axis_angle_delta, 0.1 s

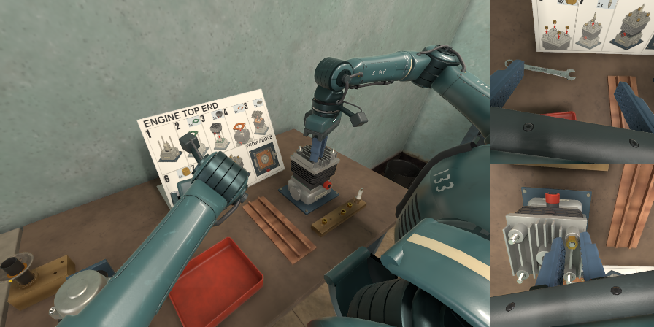R 398 -44 184, 0 0 -100, -29 96 0, 20. L 433 267 183, 69 -13 -71, -18 -98 1, 110. Base. Camera 70 389 525, 69 -43 -58, -54 -84 -2

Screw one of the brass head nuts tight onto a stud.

right rotation: 0.00 0.00 1.00 16.0; gripper: 0.7
left position: 0.0 0.0 0.0
base: 0.0 0.0 0.0
